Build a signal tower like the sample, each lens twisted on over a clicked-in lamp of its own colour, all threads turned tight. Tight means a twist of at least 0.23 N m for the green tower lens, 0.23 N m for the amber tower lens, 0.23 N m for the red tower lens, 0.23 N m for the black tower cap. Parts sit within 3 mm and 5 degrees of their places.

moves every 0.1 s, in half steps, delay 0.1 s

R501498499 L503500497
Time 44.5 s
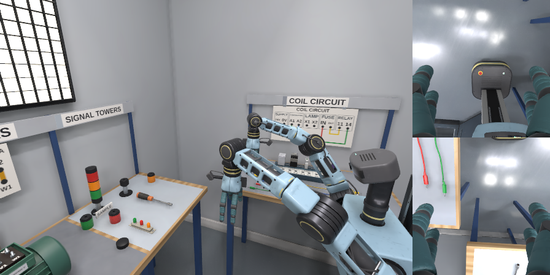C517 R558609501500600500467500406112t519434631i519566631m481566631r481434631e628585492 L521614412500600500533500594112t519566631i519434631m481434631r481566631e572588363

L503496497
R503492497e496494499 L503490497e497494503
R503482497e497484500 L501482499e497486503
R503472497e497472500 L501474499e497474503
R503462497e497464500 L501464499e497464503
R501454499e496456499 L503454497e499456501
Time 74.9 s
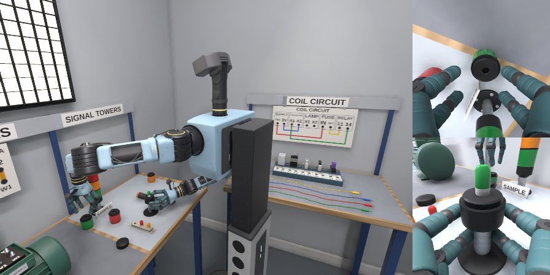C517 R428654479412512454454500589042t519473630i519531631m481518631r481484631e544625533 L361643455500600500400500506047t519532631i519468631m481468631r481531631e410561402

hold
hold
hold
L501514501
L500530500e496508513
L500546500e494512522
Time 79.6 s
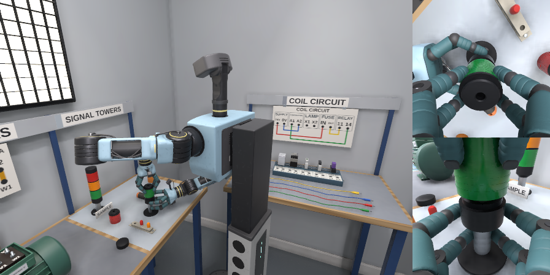C517 R428654479412512454454500589042t519472630i519531630m481518631r481484631e544626534 L427633479500600500410500457028t519521630i519477630m481477630r481522630e408556409

L501516499503504500500
L503512500501522501500
L501504501500544500500
L501504501499570501500
L500504500500588500500e500496508
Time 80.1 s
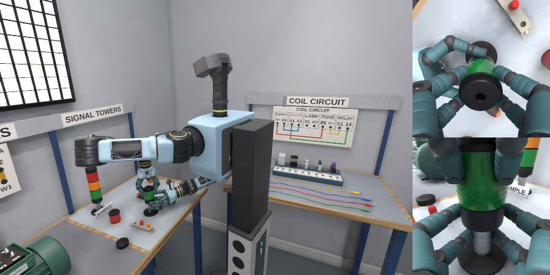C517 R428654479412513454454500589042t519472630i519530630m481518631r481484631e544626534 L427636479500600502406501466028t519521629i519477630m481477630r481522630e408557408

L500504500500598500500
L501504501500602500500
L501504501500604500500
L500504500501602501500e500496508
L500502500501594501500i501544472m501545472r501456472
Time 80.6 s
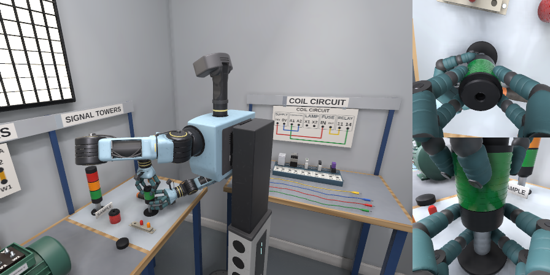C517 R428654480412513454454500589042t519472630i519530630m481518631r481484631e544626534 L427636479501600501406501533028t519521629i519477630m481477630r481522630e408556409

L500502500501584501500
L500502500499572501500
L500502500499562501500
L501502499500550500500
L501502499500542500500
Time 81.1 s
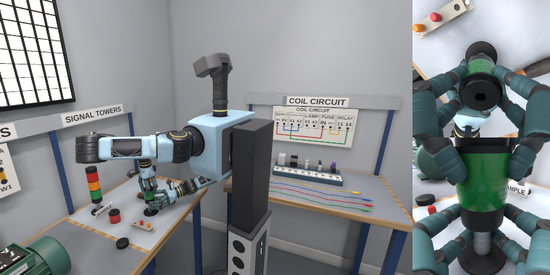C517 R428654480412513454454500589042t519472630i519530630m481518631r481484631e544626534 L427636479501600500440501580028t519521629i519477630m481477630r481522630e408555410

L500502500500532500500
Rm500456468 L500502500500528500500
L500502500500524500500
L500502500501520501500
L500502500501514501500
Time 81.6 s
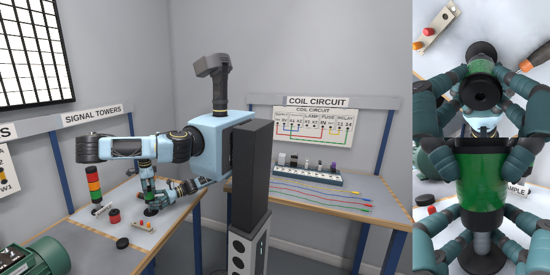C517 R428654480412513455454500589042t519472630i519530630m481518631r481484631e544626533 L427636479502600500461501592028t519521629i519477630m481477630r481522630e408555410

hold
hold
hold
L501500499500502500500t499478491i501536481m501536481r501464481
L503498500500500500500t500492498i500513496m500513496r500487496
Lt500501500i500499500m500499500r500501500
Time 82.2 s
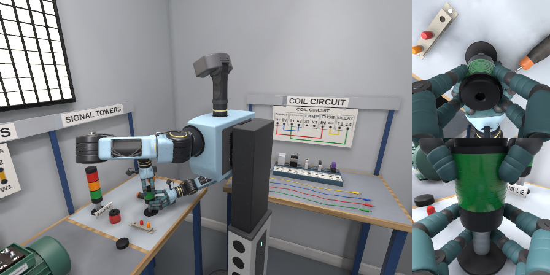C517 R428654480411513455455500589042t519471630i519530630m481517631r481484631e544626533 L427636480501600500465500594028t520521629i519477630m481477630r481522630e408555410

L503492500t500503500i500497500m500497500r500503500
L503470500t500505500i500496500m500496500r500505500e503482497
L501444496501502499500t499507501i500495500m500495500r500506500
L498428472505502491500t499506501i500495500m500495500
L497430441507504480500t499497501i500504500m500499500r500496500
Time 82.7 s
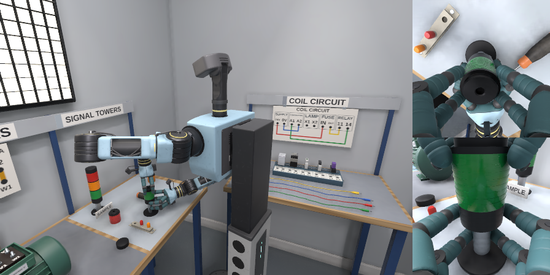C517 R428654479412512454454500589042t519471630i519530630m481517631r481484631e544626534 L427632479502600500465500594038t520526630i519472630m481472631r481527631e408553409

L498466409511504470500t499496501i500505501m500499501r500496501
L504508388512506463500i500509500
L521550390512506460500t500495500i500504500r500496500
L538572400511506461500i500505500r500495500
L551582419508506470500t500491497i500511497m500514497r500487496
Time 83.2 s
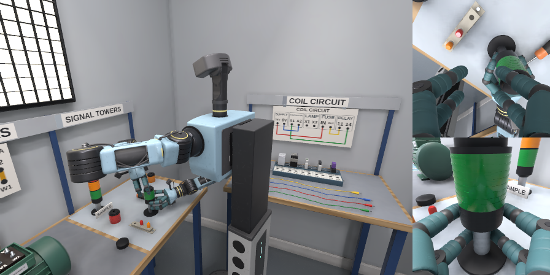C517 R428654479412513454454500589042t519472630i519530630m481517631r481484631e544626534 L427627462522597508468499595031t519524631i519477631m481469631r481525631e419558383

L553582435505504483500t500499500i500502500m500505499r500497500
Rm501457469 L541572454502504491500m500505500
L528560472t500502501i500499501m500502500r500502501
L515536486i500498501m500503501r500502501
L507518495
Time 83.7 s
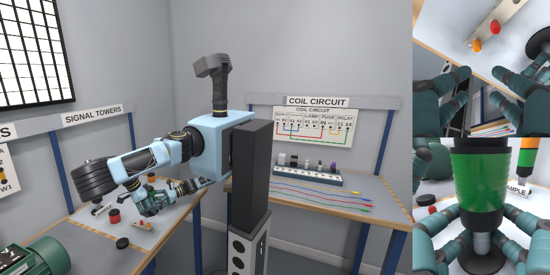C517 R428654480412512454454500589042t519472630i519530630m481517631r481484631e544626534 L436643449536592511471500596023t519520631i519480630m481476631r481519631e428563373

hold
L503500500m500501500
hold
hold
L503520497
L501542496
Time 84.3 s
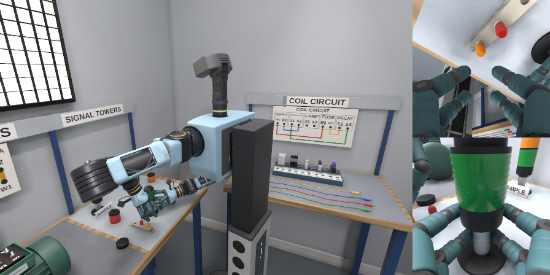C517 R428654480412512454454500589042t519472630i519530630m481517631r481484631e544626534 L437646448536593511472500596024t519520631i519480631m481479631r481520631e428563373

L503558497
L501558499t500496500i500505500m500505500r500495500
L503540500
L503522500t500496500i500505500m500505500r500494500
Lt500496500i500505500m500505500r500494500
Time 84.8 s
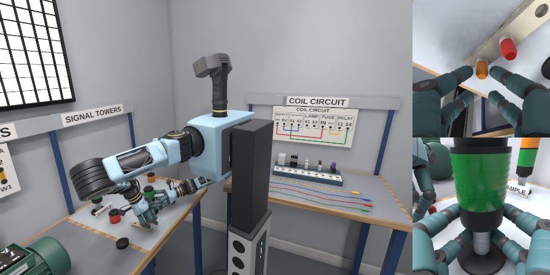C517 R428654480412513454454500589042t519472630i519530630m481517631r481484631e544626534 L437656447537592511472500596017t519517631i519483631m481483631r481517631e424564377

Lt500496500i500505500m500505500r500494500
Lt500496500i500505500m500505500r500494500
Ri501454472m501457470r501543469 Lt500501500i500500499m500505500r500494500
Lm500505500r500494500
Lm500505500r500495500
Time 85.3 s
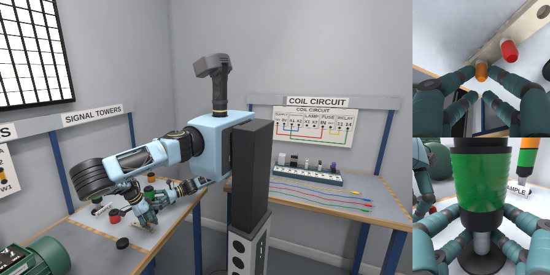C517 R428654480412512454454500589042t519472630i519530630m481517631r481484631e544626534 L437657447536593511472500596013t519515631i519486631m481489631r481508631e424565378

Lm500505500
Lt500497499i500503499m500503498r500496498
Lt500493498i500510497m500509495r500490495
Lt500489496i500515494m500514492r500485491
Li500516493m500515492r500484491
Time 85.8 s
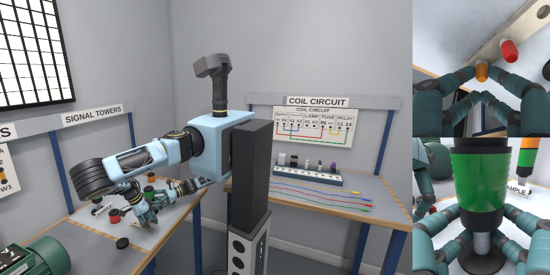C517 R428654480412513454454500589042t519472630i519530630m481517631r481484631e544626534 L437657447536593511472500596010t519514631i519487630m481493631r481505631e424565378

Li500515494r500485492
hold
hold
L503476500
L500450503
L494420516499496501500
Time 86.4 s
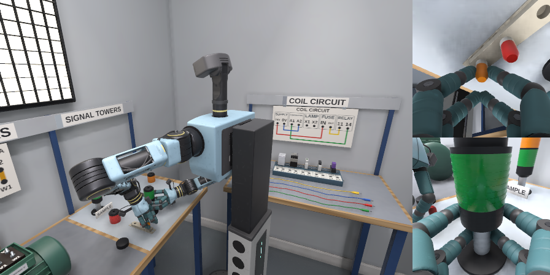C517 R428654480412513454454500589042t519472630i519530630m481517631r481484631e544626534 L437656447536593511472500596009t519513630i519488630m481493630r481504630e424564377

L485402529499494501500
L474394544500490500500
L466394556500490500500
L465398566500488500500
L471402574500488500500
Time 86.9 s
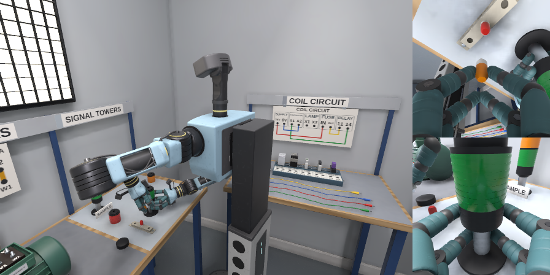C517 R428654479412512454454500589042t519472630i519530630m481517631r481484631e544626534 L432637454535593513467500594009t519513630i519488630m481493630r481504630e426562375

L482408586501488499500
L495416592501488499500
L508432596500490500500
L518448591500490500500
L518476570
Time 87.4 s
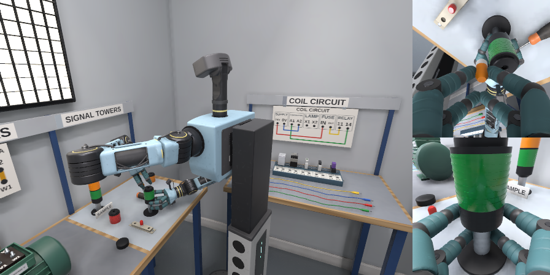C517 R428654479412513454454500589042t519472630i519530630m481517631r481484631e544626534 L428619471534593515459500591009t519513630i519488630m481493630r481504630e416557387

L514498545
L508508521
Ri501453472m501457471r501543469
hold
hold
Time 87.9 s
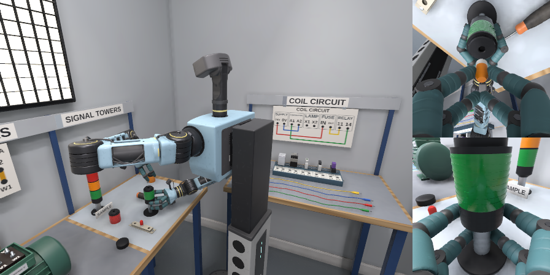C517 R428654480412513454454500589042t519472630i519530630m481517631r481484631e544626534 L430616481534593516457500590009t519513630i519488630m481493630r481504630e412556396

hold
L504514501
L503526500
L503532500
L503528500
L503524500
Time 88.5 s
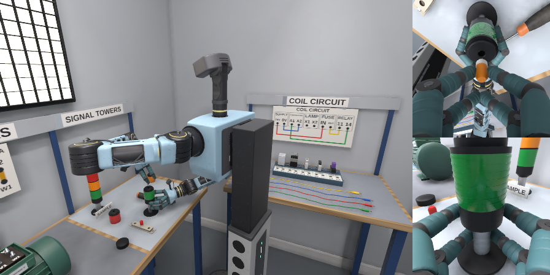C517 R428654480412513454454500589042t519472630i519530630m481517631r481484631e544626534 L430620481534593516457500590009t519513630i519488630m481493630r481504630e412557396

L504520501
L504514501
hold
hold
hold
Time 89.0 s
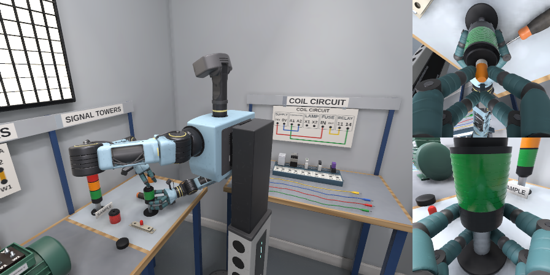C517 R428654480412513454454500589042t519472630i519530630m481517631r481484631e544626534 L431624481534593516457500590009t519513630i519488630m481493630r481504630e411558397

hold
L503500500t500485493i500524487m500523486r500477485
L503502500t500478488i500533478m500532477r500468476
L503508500i500534478m500532477
L503512500m500532477r500468476
L503516500
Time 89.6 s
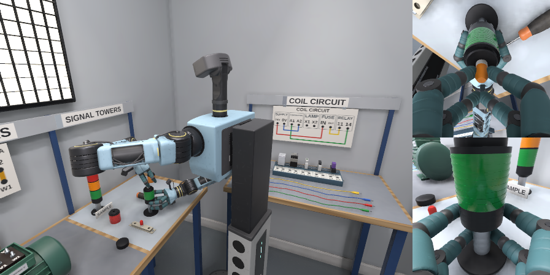C517 R428654480412513454454500589042t519472630i519530630m481517631r481484631e544626534 L431625481534593516457500590008t519512630i519488630m481494630r481504630e411558397

L503522500
L503526500
L503528500
hold
hold
